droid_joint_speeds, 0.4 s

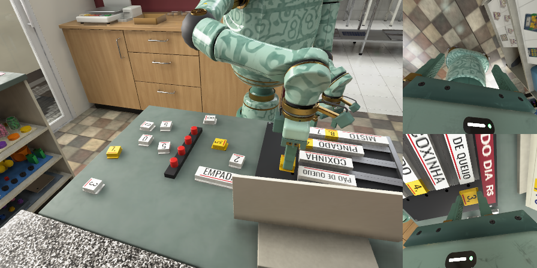R joints 83 46 -84 70 112 -99 9, 568 -358 920, 1 -1 -100, 71 -70 1, 33. L joints 12 -1 -37 96 47 -127 82, 345 44 734, 0 0 -100, 0 -100 0, 110. Torso joints 342. Base. Camera 880 -706 1312, -75 31 -58, 42 91 -6

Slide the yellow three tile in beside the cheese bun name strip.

[-0.08, -0.08, 0.02, -0.13, -0.06, 0.10, -0.12, 0.79, 0.00, 0.00, 0.00, 0.00, 0.00, 0.00, 0.00, 0.00, 0.000, 0.000, 0.000, 0.000]
